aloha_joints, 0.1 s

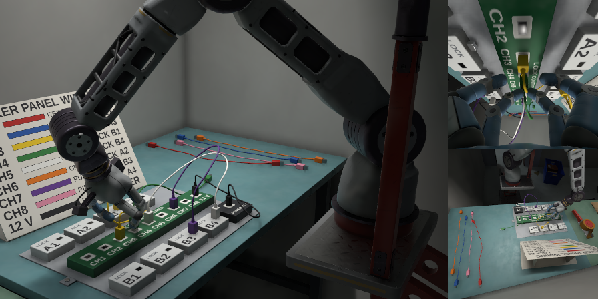R joints -40 44 97 -26 63 56, 741 251 53, -1 -51 -86, 100 0 -1, 46, tips 18 -30 130, 18 32 130, -18 13 148, -18 -7 146. Torso joints 391. Base. Camera 50 986 533, 50 -81 -31, -85 -53 1
[-0.695, 0.769, 1.693, -0.450, 1.093, 0.982, 0.37, 0.018, -0.030, 0.130, 0.018, 0.032, 0.130, -0.018, 0.013, 0.148, -0.018, -0.007, 0.146, 0.391, 0.000, 0.000, 0.000]

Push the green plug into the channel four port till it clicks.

[-0.695, 0.770, 1.696, -0.449, 1.090, 0.983, 0.37, 0.018, -0.030, 0.130, 0.018, 0.032, 0.130, -0.018, 0.006, 0.146, -0.018, 0.005, 0.140, 0.391, 0.000, 0.000, 0.000]
